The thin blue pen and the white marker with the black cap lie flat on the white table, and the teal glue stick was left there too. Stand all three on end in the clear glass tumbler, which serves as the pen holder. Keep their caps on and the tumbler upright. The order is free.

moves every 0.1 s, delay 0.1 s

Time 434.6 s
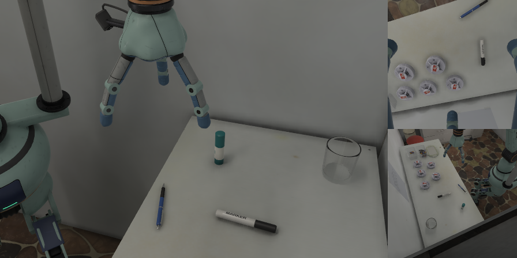C536 R485579374500600499589500546142t500418647i571541647m429541647e404517406

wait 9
R500501501t500501500i499500500m501500500
R503507505503499500500t500512500i490494500m510494500
R506515511507498501500
R509523516510498502500t500510499i491495499m509495499
R511529521513497502500t500507499i491495499m509495499
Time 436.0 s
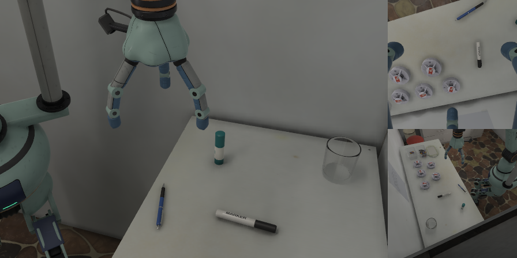C536 R487583377499600504588499548128t500428647i562536647m438536647e406518405

R512533525516497501500t500506500i490495500m510495500
R513534526517498501500t500505500i490494500m510494500
R513534528518498501500t500506500i489494500m511494500
R513533528519498500500t500507500i490494500m510494500
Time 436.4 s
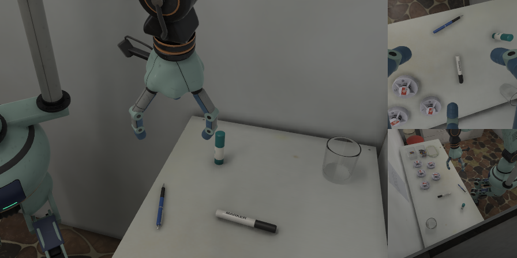C536 R492597388496596526586490550106t500436647i551530647m449530647e414524402

R513533529520500499500t500508500i490494500m510494500
R513533529520501499500t500509500i490494495m510494495
R514532529521502499500t500509500i490494492m510494492
R515532529522503499500t500509500i488493487m512493487
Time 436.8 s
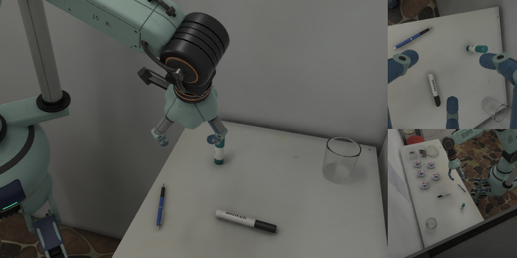C536 R498611402496585553586476546079t500446646i539522646m461522646e423532399

R515533527522505498500t500511495i491495490m509495490
R516533526522507498500t500512492i497498494m503498494
R518532525522509498500t500512489i498499498m502499498
R519532524522510497500t500512493i497498499m503498499
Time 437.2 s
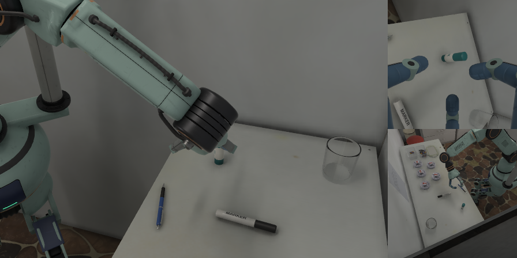C536 R505625415502563578588462529052t500460642i527515633m473515633e432544394

R518532522519511497500t500510499i490494496m510494496
R516529520516511498500t500499500i499500500m501500500
R511521518510508499500t500498497i502501501m498501501
R507514516505504499500t500499496
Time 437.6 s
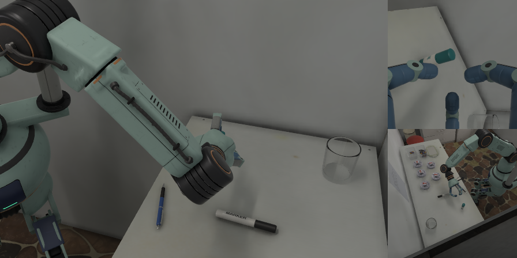C536 R513638425516539591589454504035t500471637i521512631m479512631e440557391

R503506510502502499500t500501499i497498499m503498499
R501502503t500506498i489494494m511494494
Rt500499500i501500500m499500500
Rt500500499i505503502m495503502
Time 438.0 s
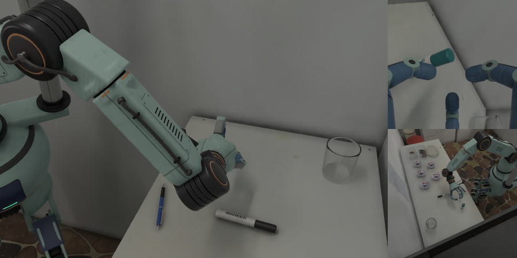C536 R515641430520534592588453498034t500471633i520512630m480512630e442560392

Rt500498500
R500501505
R499504513
R499506520
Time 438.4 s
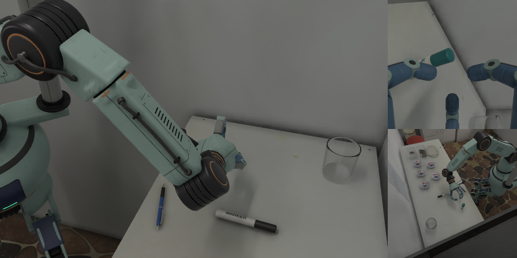C536 R515641430520534592588453498042t500470633i525514632m475514632e442560392

R498506523
R500507522
R502507521
R503507518
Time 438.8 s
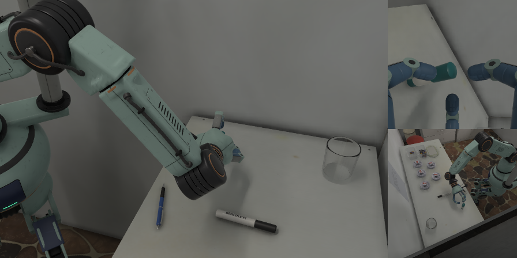C536 R515644439520534592588453498042t500470633i525515632m475514632e444559396

R502505513
R502503507
hold
R500500500
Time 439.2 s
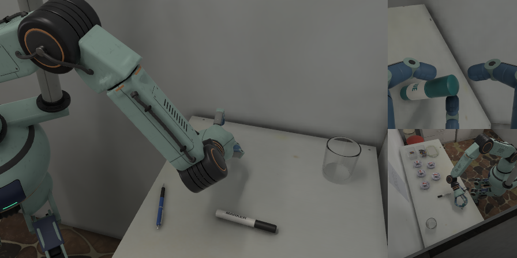C536 R516647446520534592588453499042t500470633i525515632m475514632e445561399

hold
Rt500498500i499500500m501500500
Rt500502500i496498500m504498500
hold
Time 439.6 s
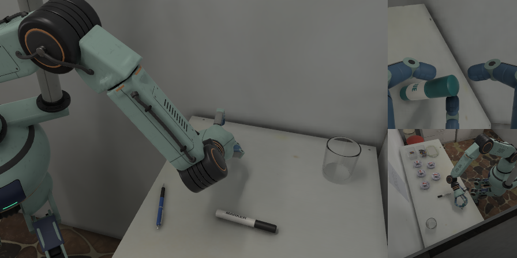C536 R516647446520534592588453498042t500469633i525515632m475514632e445561399

Rt500503500i496498500m504498500
Rt500505500i496498500m504498500
Rt500505500i496498500m504498500
Rt500504500i496497500m504497500
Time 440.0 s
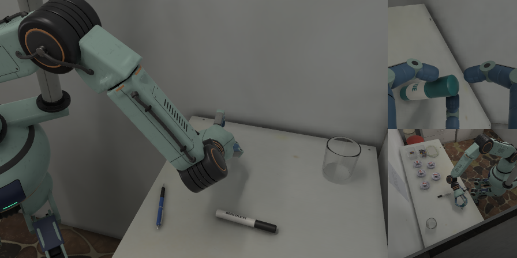C536 R516647446520534592588453498033t500473633i520512632m480512632e445561399

Rt500504500i496497500m504497500
Rt500501500i496497500m501499500
Rt500499500i496498500m499500500
Ri496498500
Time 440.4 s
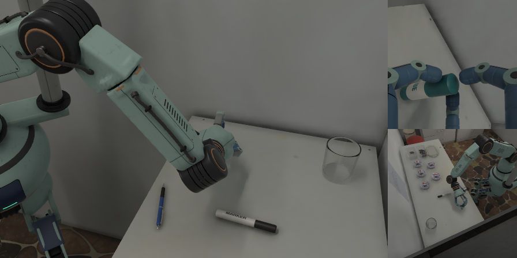C536 R516647446520534592588453498024t500477633i515509632m482511633e445561399

Ri496498500
Ri496498501
Ri496498500
Ri496497500
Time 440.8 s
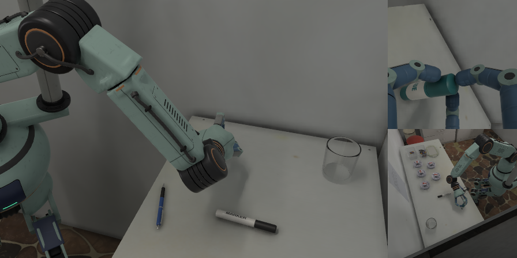C536 R516647446520534592588453498022t500476633i511506633m482511633e445561399

Rt500503499i498499498m502499499
Rt500505498i496497496m505497497
Rt500505498i495497496
Rt500504498i495497496m505497497
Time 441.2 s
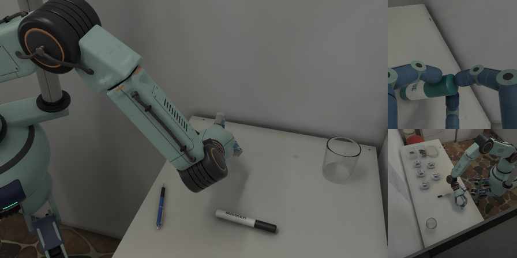C536 R516646446520534592588453498019t500478632i510506633m483510632e445560399

Rt500504498i494496496
Ri494496495m505497497
Rt500505498i493495495m506496497
R500495500
R500487500
R506475499499501500500t500504498i496498497
R514466499498503500500t500503498i498499498m504497497
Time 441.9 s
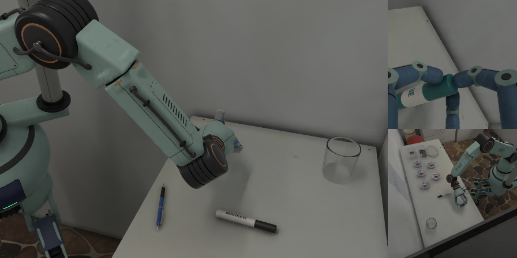C536 R516643446520534592588453498017t500479632i508505632m483510632e445559399

R527466498496506500500
R539474497495509499500
R548481496494512499500i497499499
R551486495495514499500t500504498i497498498m505496497
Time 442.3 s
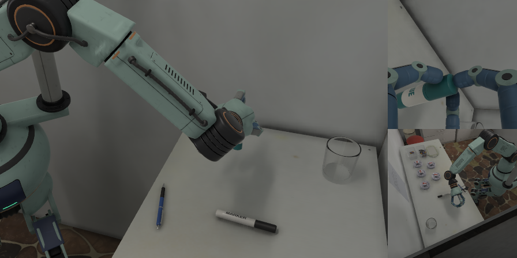C536 R530630444530540587588452492018t500479632i509505631m483510632e442552402

R551486495496516498500i496498498m506496497
R551486494497517498500t500505497m507495496
R552485495499517498500
R552485494500518498500
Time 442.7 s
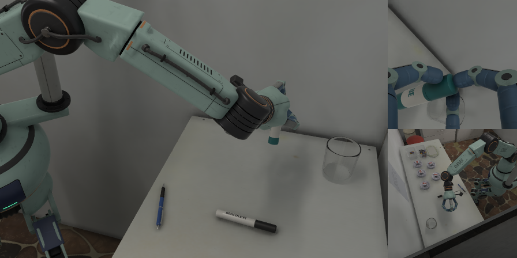C536 R553623441549544575583450475017t500479632i508505632m483510632e445555406

R551484494501520498500t500505498
R550484494503521498500
R550487494505521498500
R549493494507522498500
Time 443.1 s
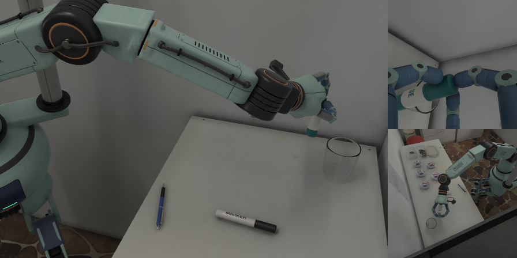C536 R576616438569541560572449452017t500479632i508505632m484510632e450562411

R539502495507519498500
R523512497505513498500
R511513497503507499500
R505507499501503499500
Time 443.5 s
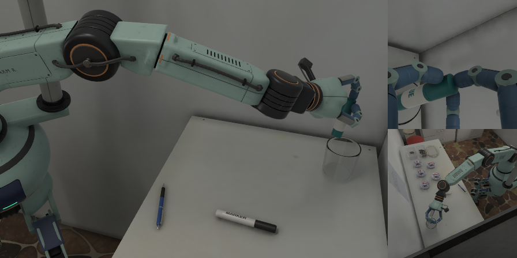C536 R590618436582535545557453433017t500479632i508505632m484510632e455573415

Rt500504498m505495497
Rt500503498i498499499m504496497
hold
Ri498500499
R501504498501501500500
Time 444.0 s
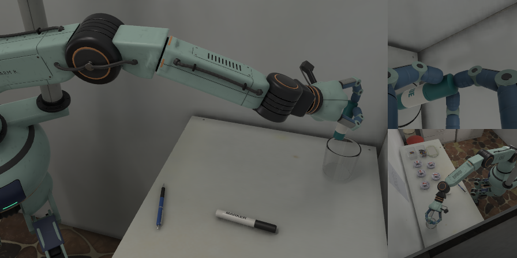C536 R591619436583534544556453432018t500479632i508505632m483510632e455575416

R504512494502504499500
R507519490503507499500
R510522486505510498500
R510523485506511498500
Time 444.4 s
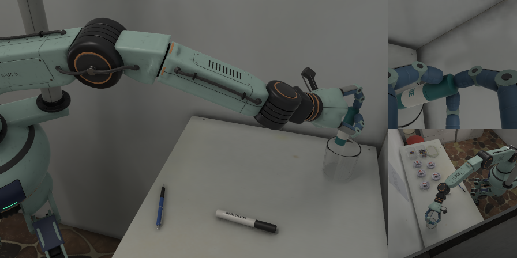C536 R593623433585532541552455428018t500479632i508506632m483510632e456578416

R507526487506510498500t500504498i497499499m505495496
R504526491504508498500t500503498i498499499
R502522497t500504498
R501518500t500503498m504496497
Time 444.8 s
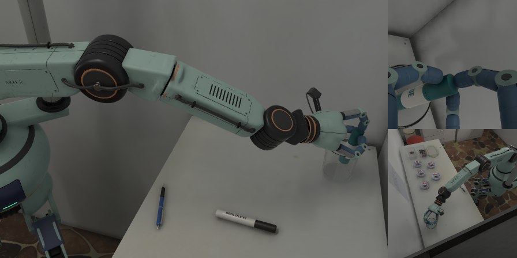C536 R596634428591527531539460417018t500479632i508505632m483510632e458586416

R500512500500501499500
R500508500
R500504500
hold
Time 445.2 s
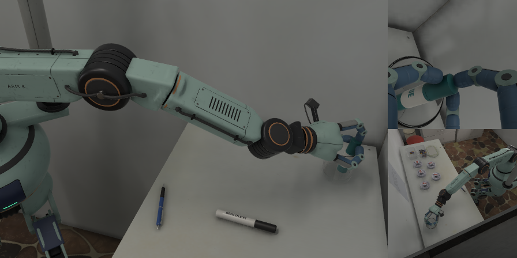C536 R596640428592526529538460417018t500479632i508505632m483510632e458590416

hold
hold
Rt500502499i499500499m502497498
Rt500501500i499500500m501500500
Rt500498500i502501500m498501500
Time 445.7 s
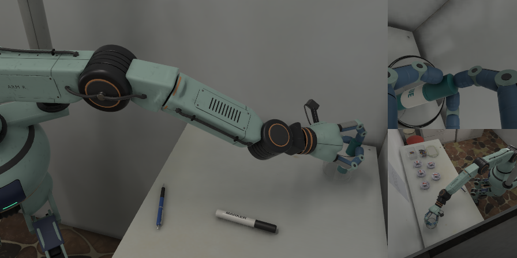C536 R596640427592526529538459417018t500478632i508505632m483510632e458590416

Rt500496500i504502500m497502500
Rt500492501i511506500m494503500
Rt500494500i513507500
Rt500499500m498501500
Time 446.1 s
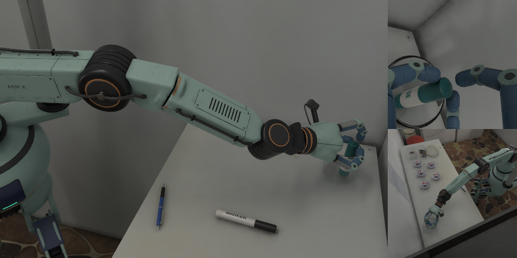C536 R596640427592526529538459417027t500474632i513508632m480512632e458590416

R500500500t500503500i505503501
hold
Rm500499500
R500499500
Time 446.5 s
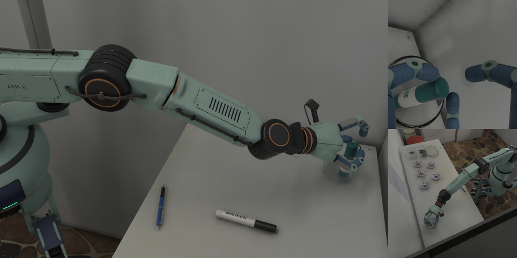C536 R596640427592526529538459417036t500474632i522513633m477514632e458590416

hold
R500498500
R500497500
R500497500
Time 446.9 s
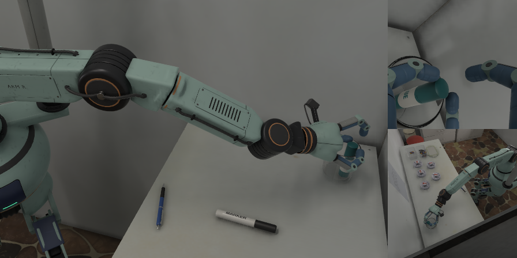C536 R596640427592526529538459417036t500474633i522513633m477513632e458590416

hold
hold
hold
R496493499t500498500i502501500m499501500
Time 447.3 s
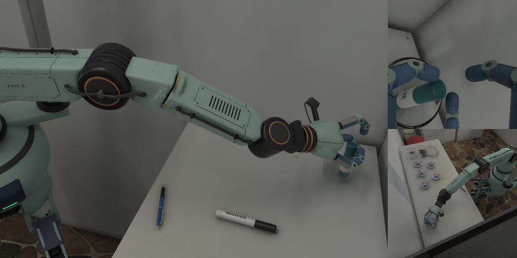C536 R596639427592526529538459417036t500474633i522513633m477513632e458589416

R490486497499499501500
R481483494495494502500
R473485492491489502500
R469493491487484503500
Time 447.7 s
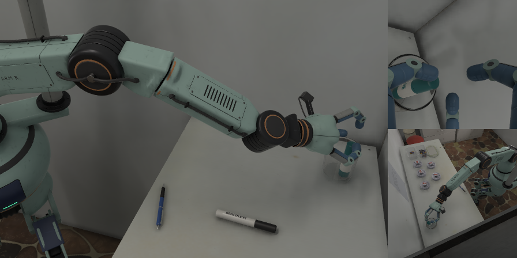C536 R590633426590529533543456421039t500472633i524514633m476514632e456580414

R467501490483480505500
R468507490482479506500
R469510490482479506500
R469511490482478505500
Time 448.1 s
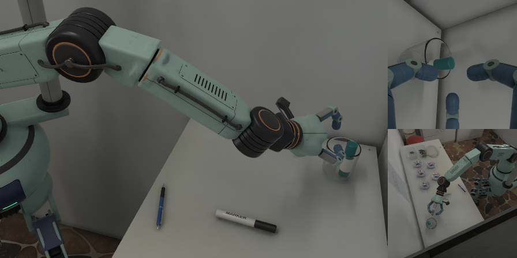C536 R576634422576544547564443449039t500472633i524514633m476514632e451569407

R469511490482478505500
R469511489482479506500
R469511488481479506500
R470510488481479505500
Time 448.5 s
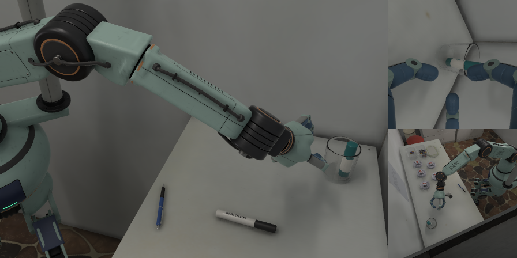C536 R563639418559560554578439483039t500472633i524514633m476514632e449566403

R469510488482479505500
R469510488482479506500
R469510487481479506500
R470510487481479505500
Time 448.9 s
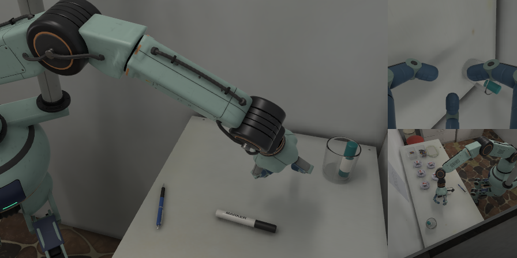C536 R548644412535580549580448530039t500472633i524514633m476514632e447563402

R470510486482479505500
R470509486482479505500
R470509486481479505500
R471509486481480505500
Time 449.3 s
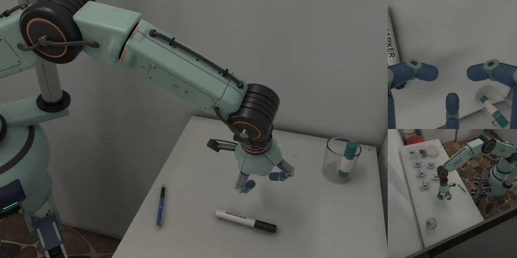C536 R534648406516593533567465565039t500472633i524514633m476514632e445558403

R471510485482480506500
R472513485482480505500
R475517487483481505500
R481518490487486504500
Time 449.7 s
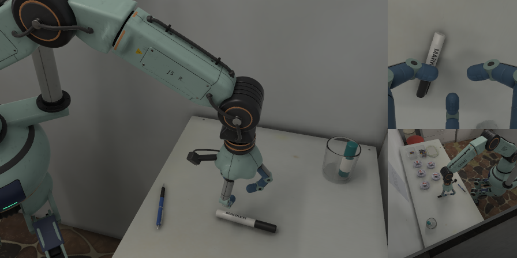C536 R521653399503599511546489588039t500472633i524514633m476514632e443552405

R489518494492492502500
R496512497496496501500
hold
R500500500
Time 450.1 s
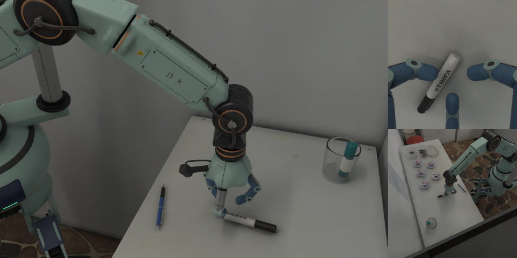C536 R517659396499600501536500593039t500472633i524514633m476514632e443551407

hold
R500501500
R500508501
R500514501
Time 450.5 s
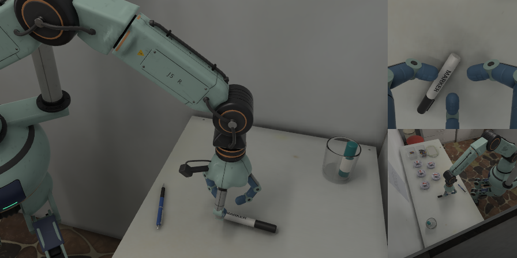C536 R517660396499600500536500593039t500472633i524514633m476514632e443552407

R500516501499501499500
R500516500
R500513500
R501509500
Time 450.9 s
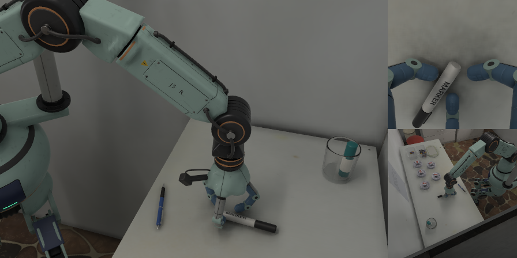C536 R517667397500600500536500593039t500472633i524514633m476514632e445555407

R500505500
hold
R500500500
hold
Rt500506500i495497500m504498500
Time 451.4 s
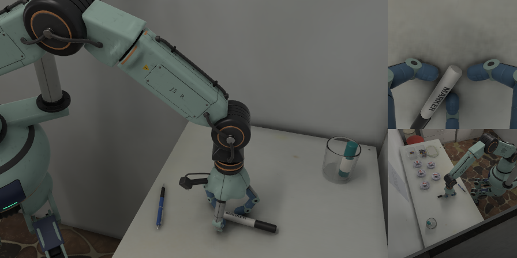C536 R517668397500600500536500593039t500472633i524514633m476514632e446556407

hold
Rt500505500m504498500
Rt500503500i495497500m504497500
Rt500502500i495497500m504497500
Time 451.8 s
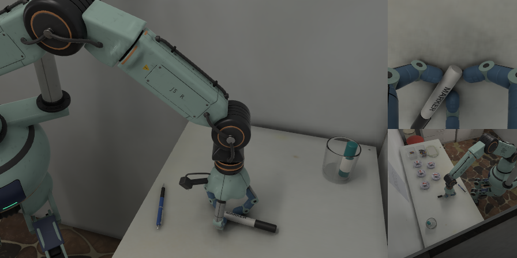C536 R517669397500600500536500593030t500478633i520512633m480512632e446556407

Rt500503500i495497500m504497500
Rt500498500i498498500m504498500
Ri500500499m504497500
Rm505497499
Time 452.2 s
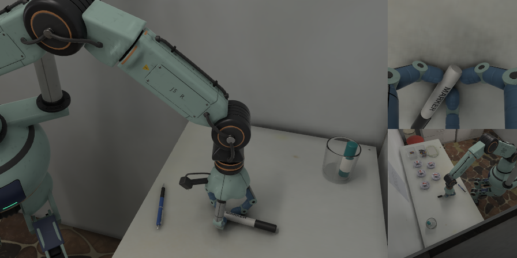C536 R517668397500600500536500593023t500478633i516509633m484509633e446556407

Rm505497500
Rm505497500
Rm504497500
Rm505497499
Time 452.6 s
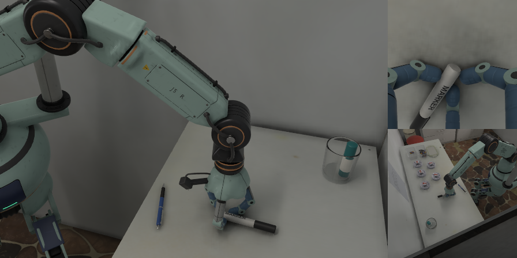C536 R517668397500600500536500593021t500476633i516509632m489507633e446556407

Rm505496499
Rm505496499
Rm505496499
Rt500505498i498498499m503497497
